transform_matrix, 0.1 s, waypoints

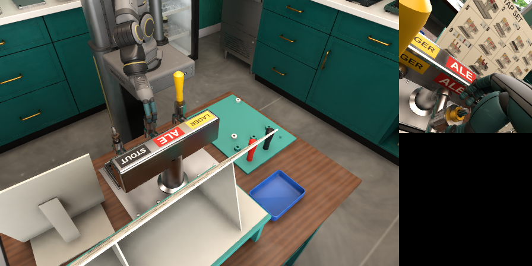R 420 -184 229, 0 0 -100, 94 -35 0, 43, tips 13 11 105, 20 67 105, 5 67 106. Base. Camera 968 -458 747, -54 46 -71, 63 77 2
matrix: 0.345 0.939 0.003 0.420 0.939 -0.345 -0.003 -0.184 -0.002 0.004 -1.000 0.229; gripper: 0.043; thumb: 0.013 0.011 0.105; index: 0.020 0.067 0.105; middle: 0.005 0.067 0.106
base: 0.000 0.000 0.000

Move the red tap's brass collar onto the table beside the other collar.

matrix: 0.343 0.939 0.004 0.420 0.939 -0.343 -0.004 -0.183 -0.002 0.005 -1.000 0.226; gripper: 0.044; thumb: 0.012 0.012 0.105; middle: 0.006 0.067 0.106
